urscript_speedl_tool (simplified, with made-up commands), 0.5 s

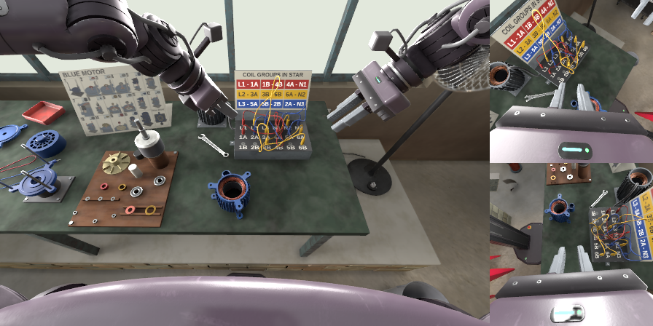R 206 322 342, -57 82 -3, -4 0 100, 23. L -40 322 382, 49 82 29, 51 0 -86, 23. Base. Head 2 55. Camera 589, 0 82 58, 100 0 0

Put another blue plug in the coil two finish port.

right: speedl(in_tool([0.000, 0.000, 0.000, 0.00, 0.00, 0.00]), a=5)
right: rq_move(201)
left: speedl(in_tool([0.000, 0.000, 0.000, 0.00, 0.00, 0.00]), a=5)
left: rq_move(201)
set_base([-0.009, 0.231, 0.000])
set_head([0.00, 0.00])
